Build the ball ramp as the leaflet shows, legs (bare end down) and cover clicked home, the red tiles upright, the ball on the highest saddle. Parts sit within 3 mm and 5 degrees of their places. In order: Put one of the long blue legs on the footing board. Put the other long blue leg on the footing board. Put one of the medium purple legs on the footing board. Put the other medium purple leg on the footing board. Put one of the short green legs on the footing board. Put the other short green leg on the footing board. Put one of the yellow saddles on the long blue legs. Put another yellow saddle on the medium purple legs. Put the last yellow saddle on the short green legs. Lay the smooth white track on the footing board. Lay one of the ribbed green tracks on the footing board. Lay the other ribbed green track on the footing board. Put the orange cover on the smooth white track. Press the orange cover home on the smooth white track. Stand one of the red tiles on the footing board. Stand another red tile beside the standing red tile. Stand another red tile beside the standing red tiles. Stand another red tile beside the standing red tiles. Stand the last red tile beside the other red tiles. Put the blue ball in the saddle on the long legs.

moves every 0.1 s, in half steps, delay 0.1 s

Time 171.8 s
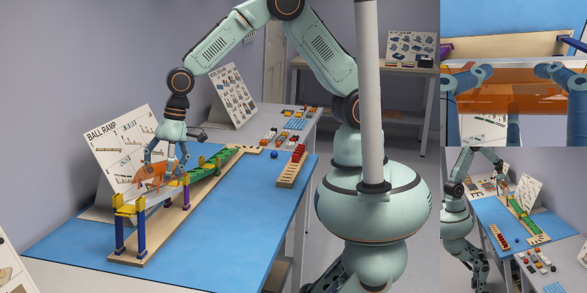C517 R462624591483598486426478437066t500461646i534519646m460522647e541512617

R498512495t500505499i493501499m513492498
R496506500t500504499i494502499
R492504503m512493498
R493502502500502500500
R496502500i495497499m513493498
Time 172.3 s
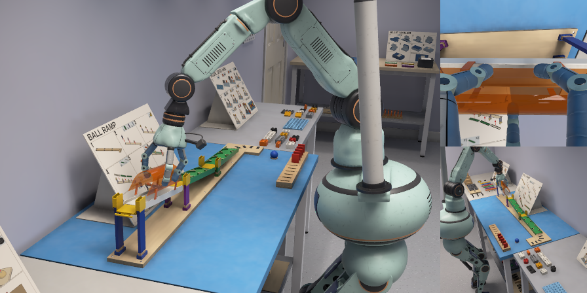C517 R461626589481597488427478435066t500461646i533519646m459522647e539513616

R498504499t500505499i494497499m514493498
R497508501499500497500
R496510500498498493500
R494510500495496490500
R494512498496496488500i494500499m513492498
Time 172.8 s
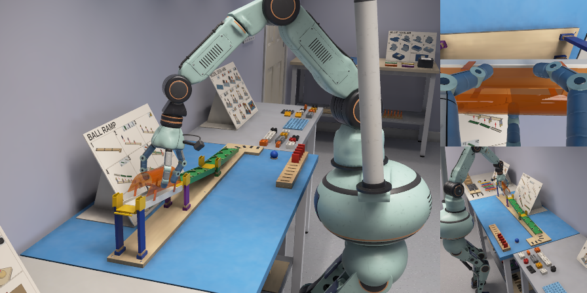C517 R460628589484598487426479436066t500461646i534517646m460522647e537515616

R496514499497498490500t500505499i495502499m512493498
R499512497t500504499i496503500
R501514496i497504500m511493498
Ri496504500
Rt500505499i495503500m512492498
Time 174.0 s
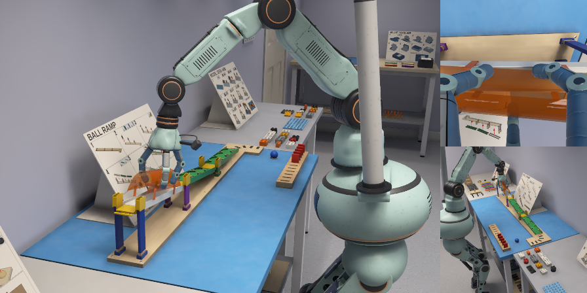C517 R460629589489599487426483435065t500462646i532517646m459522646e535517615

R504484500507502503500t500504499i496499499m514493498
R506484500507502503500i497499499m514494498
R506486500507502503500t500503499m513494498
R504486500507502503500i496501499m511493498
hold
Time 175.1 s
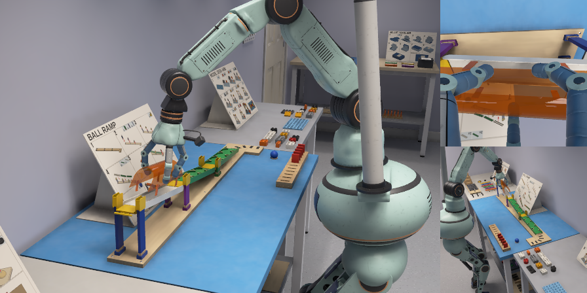C517 R461624589485599495425485436064t500462646i533516646m460523647e539513614

R500514500t500504499m512491498
R500512500i495502499
R496508500m511492498
R493504502m512492498
R493502502
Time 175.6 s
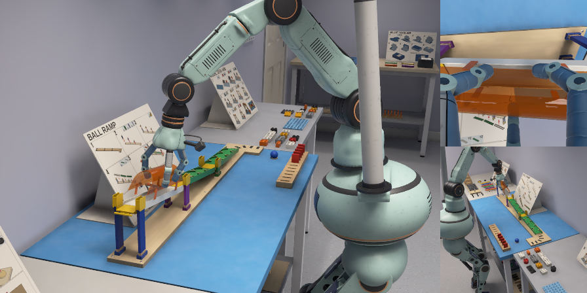C517 R461627589483598495424483437065t500462646i533517645m460523647e538514614

Rt500505499i493501499m513491497
R497504501
R498508499499500497500
R496512500497498492500m513490498
R494512500496498488500
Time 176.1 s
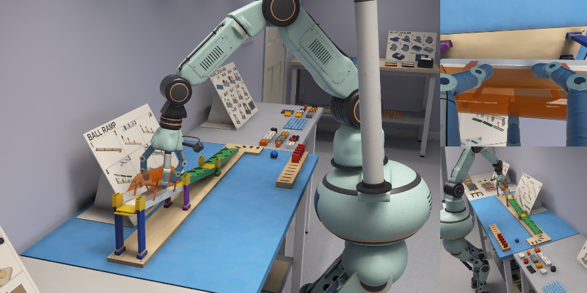C517 R460629589484599494424484437065t500462646i533517645m460523647e537515614

R494510498496498488500
R497510497497498490500
R499508497
R500506500i494502500m512491498
hold
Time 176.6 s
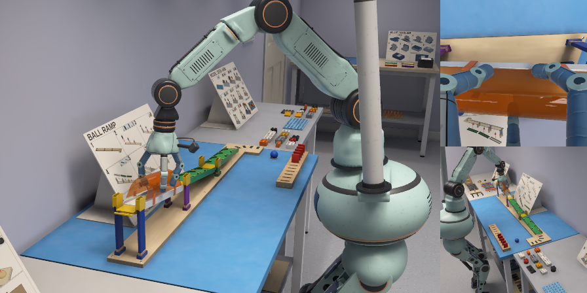C517 R459631589493599491424489436065t500462646i532517645m459522647e532519614

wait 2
Rt500502500i497501500m506495499
Rt500501500i500500499m501500500
Rt500498500i502501500m498501500
Rt500496500i504502500m497502500
Rt500487500i512508501m491505500
Rt500485500i513509500m491505499
Rt500490500i509507500m496503499
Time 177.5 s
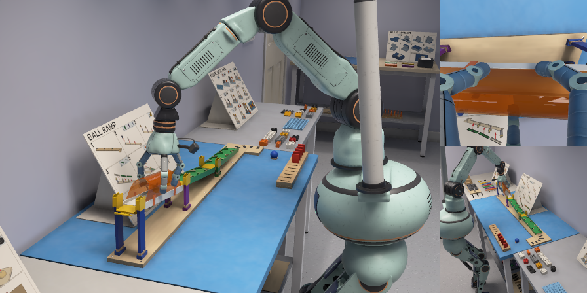C517 R459631589492599491424489436080t500454646i540521647m454526647e532520614

Rm503499500
hold
Ri500501500m503498500
Rt500501501
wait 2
R500490504490496498500
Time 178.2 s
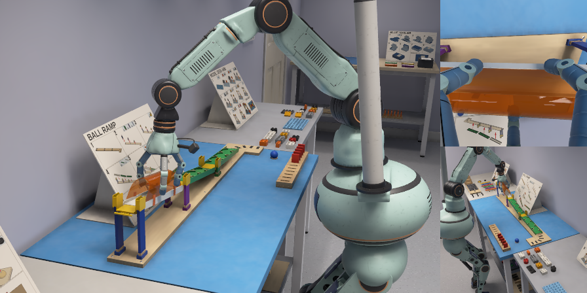C517 R459631589492599491424489436089t500448647i545526646m454526646e532520614

R500480506482494497500
R499472508486496497500
R497468507
R490466509
R482466512
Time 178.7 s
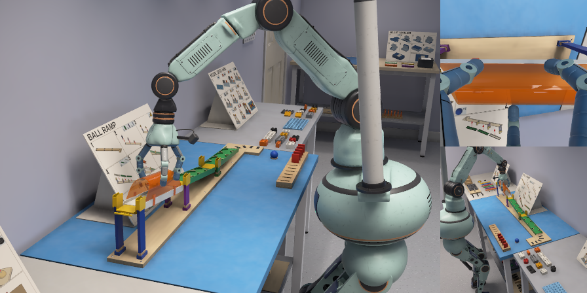C517 R459626590495598483426484435089t500448647i545526646m454526646e534518617

R473474513
R469482514
R472490511
R477498508
R486506503
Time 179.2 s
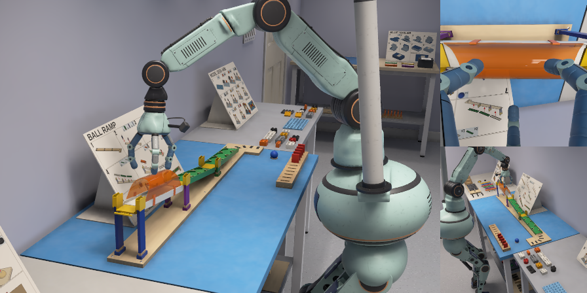C517 R453620594495598483426485435089t500448647i545526646m454526646e532519618

R494510500
R499510497
R499512497
R499514497
R499516497i500500501
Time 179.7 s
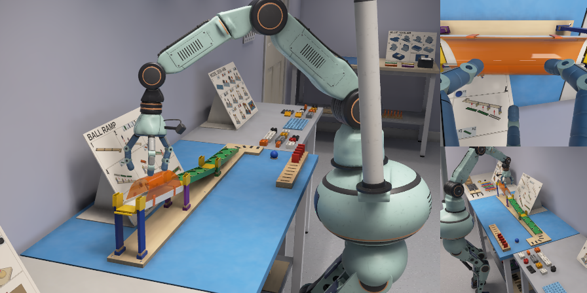C517 R451621594495598482426484435089t500448647i545526646m454526646e530521618

R499518497
hold
hold
R499516497t500499499
Ri500500502
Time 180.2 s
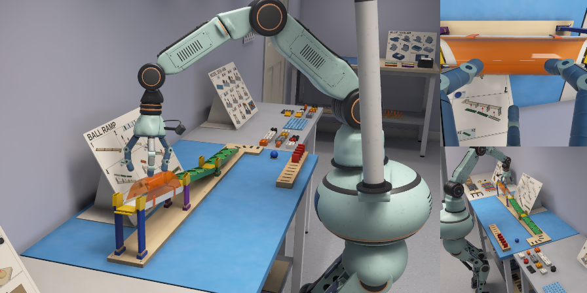C517 R451622594495598482426484435089t500448647i545526646m454526646e530522618

hold
hold
Rt500500501
hold
hold
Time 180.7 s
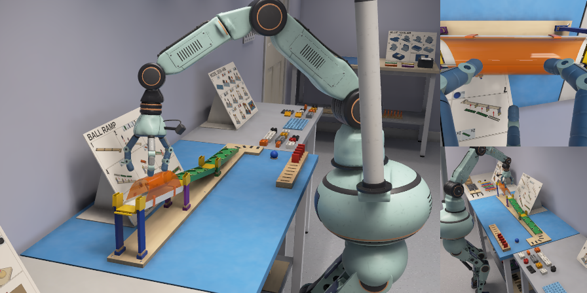C517 R451621594495598481426483435089t500447646i546526646m454526646e530522618

R501514498t500502501i498500502m501499500
R504498501504502501500t500512500i489495500m511494500
R512482509504506500500
R529476530503518497500t500512499i490494499m511494500
R550480554502530494500t500512500i490494500m510494500
R561496564502536494500t500512500i490494500m510494500
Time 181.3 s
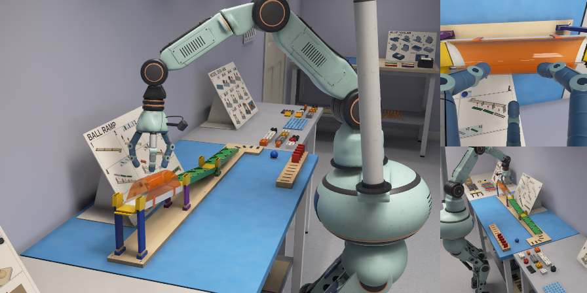C517 R454619597495598482422485440067t500459646i536521647m464521647e533518620

R563508565503536493500t500511500i490494500m510494500
R562514567501536492500t500512500i490494500m510494500
R562514567501536492500t500502499i498498499m502499499
R562516567503538493500t500505499i493496498m506496498
R563516565503538493500t500501500i499499500m501500500
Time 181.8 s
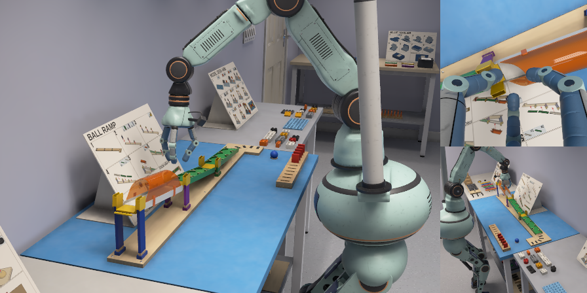C517 R470620615495599485405491469036t500475646i523513647m477513647e544509627

R563514565502536494500t500505499i495497499m505497499
R563514565502536494500t500506498i493496497m508496497
R563514565502536494500t500499500i500500501m500500501
R561514564503536493500t500501500i498499500m502499500
R562516567503538493500t500498502i502501502m498501502
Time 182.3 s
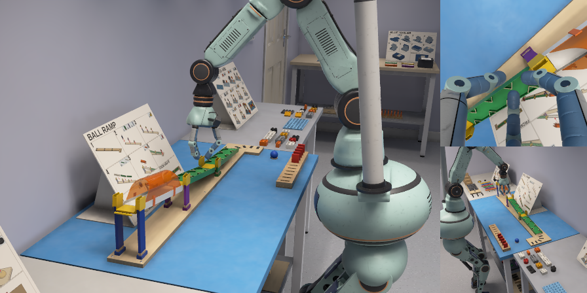C517 R487624633495599488400496504023t500480645i517510644m483510644e553503633

R563516565502538494500t500501500i498499499m502499499
R563514565502536494500t500500501i501500501m499500501
R561514564502536494500t500502499i497498499m503498499
R563516565502538494500t500498501i502501501m498501501
R562516567502538494500t500499501i501501501m499501501
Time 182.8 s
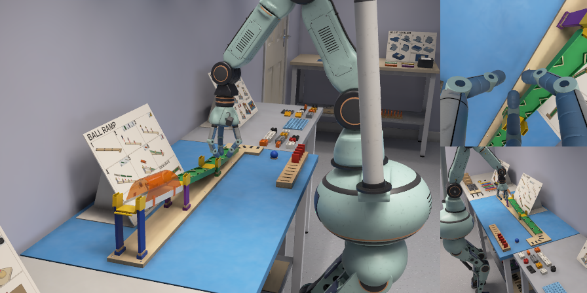C517 R504629652496599490408500539025t500479646i518510646m482510646e559501638

R563514565502536494500t500499501
R561514564504536495500
R561514564504536495500
R561516564504536495500
R562516567503538497500
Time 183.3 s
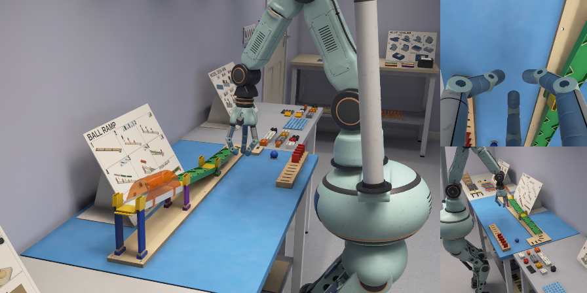C517 R521633670497600492427503568028t500478647i519511647m481511647e564500644

R562516567501538496500
R562516567504538495500
R562516567504538495500
R560514566503536497500
R560516566503536497500
